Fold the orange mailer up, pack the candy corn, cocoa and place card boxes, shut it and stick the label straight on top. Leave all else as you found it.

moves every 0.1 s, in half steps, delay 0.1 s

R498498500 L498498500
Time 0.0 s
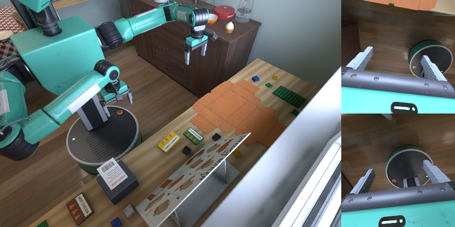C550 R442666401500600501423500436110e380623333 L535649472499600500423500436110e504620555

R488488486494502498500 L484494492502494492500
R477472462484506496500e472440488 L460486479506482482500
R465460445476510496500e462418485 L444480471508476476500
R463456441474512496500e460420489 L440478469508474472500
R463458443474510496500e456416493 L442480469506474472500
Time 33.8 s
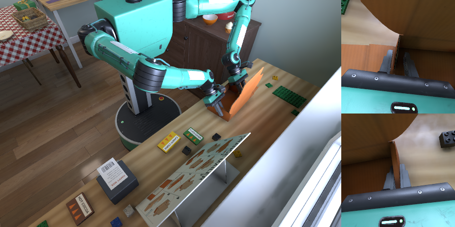C550 R569694414545577454428501430009e485602385 L606689449542577452426499433026e610608555

R486500518 L461444541520500516500e494460526
L465446545520500516497
L489456566516500512500
R498500500500500500500 L515468588512500508500
R498500500504500496500 L528484602508498506500
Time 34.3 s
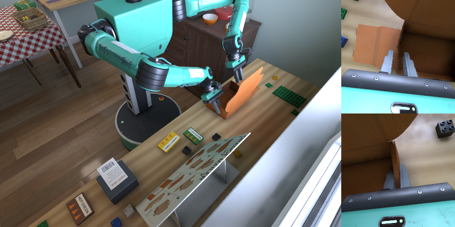C550 R567694416543577452425501434009e486603386 L602677465532588464426500433023e606602571

R496500498508500490500 L528496604508500506500
R494500496512500486500 L524518598508500506500
R494500496510500488500 L517536586508500506500
R496500498506500492500 L507530554
L502510520
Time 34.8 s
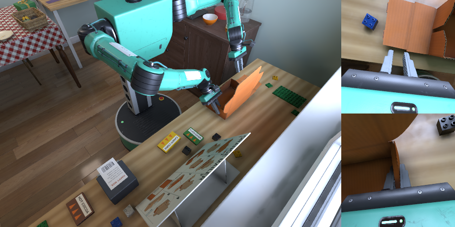C550 R566694415549576458426512434009e481605381 L607681487527591469425499433023e593610594

hold
hold
L506538500492498490500
L514572500480498482496
L522570488474500478500
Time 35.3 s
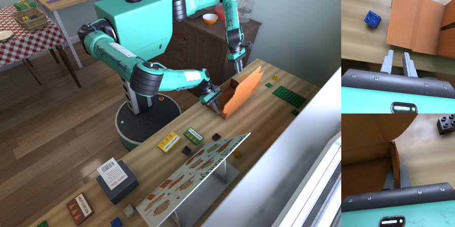C550 R566694415550576458426512434009e481605381 L609689487533587464426500433021e593610595

L524536474476502480500
L515482468482502486504
L500438470488500490518
R500500502496498504500 L479422466
R500500506492496510500 L461428457496500500520
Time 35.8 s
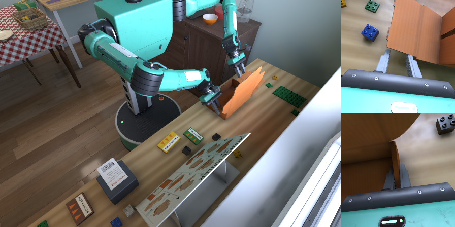C550 R566694415548576457424511436009e482605382 L611684481543577453426500433036e594610593

R502500506488496514500 L453444451494500506500
R502500508490494512500 L457458447490500512500
R498500504492496508500 L485472432482500520500
R498500502496498504500 L515486418476500526500
L535496411476500528500
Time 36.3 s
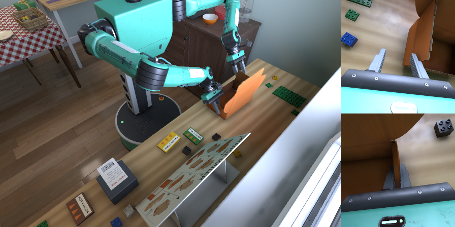C550 R567694414541577450423500437011e486603386 L606675465533576444427482434055e600608584

L534502405474502528500
L505518420476500526500
L473534440482500520500
L467544461496500502500
L476544480510500486500
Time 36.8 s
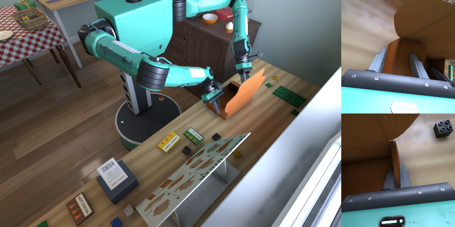C550 R567694415542577451424500435009e486603386 L607682447520570432432460439056e606610570

L488528492510500486500
L494510498
hold
hold
hold
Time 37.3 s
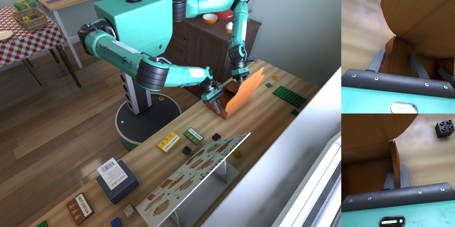C550 R567694416543577452425500434009e486603386 L606685446524572435430467437056e607611566

L502512502512502488490
L506524506522504476476
L508524506524502472500
L504520506522502474490
L508510508520500476489
